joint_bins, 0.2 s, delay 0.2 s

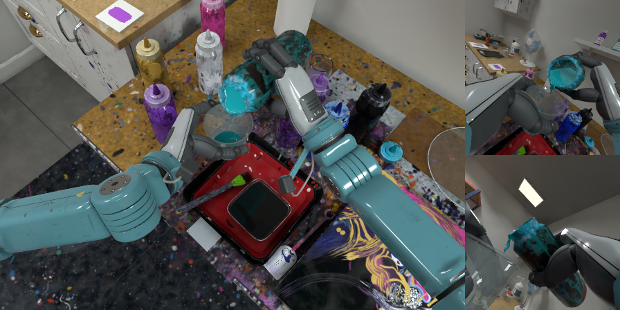R joints 80 80 -88 105 -111 -32 -159, 565 -305 1179, 75 57 -33, 33 11 94, 44, tips 15 18 123, 20 76 124, 4 77 125. L joints 69 -14 -72 85 4 -69 130, 491 -272 1120, 24 -86 -45, -96 -27 0, 59, tips 15 -10 124, 21 -84 125, 4 -84 125. Torso joints 334. Camera 195 -240 1609, 46 -5 -89, -6 -100 3

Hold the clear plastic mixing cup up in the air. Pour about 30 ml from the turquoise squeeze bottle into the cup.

128 128 128 128 128 128 128 77 128 128 128 128 128 128 128 128 128 128 128 128 128 128 128 128 117 128 128 128 128 128 128 128 128 128 128
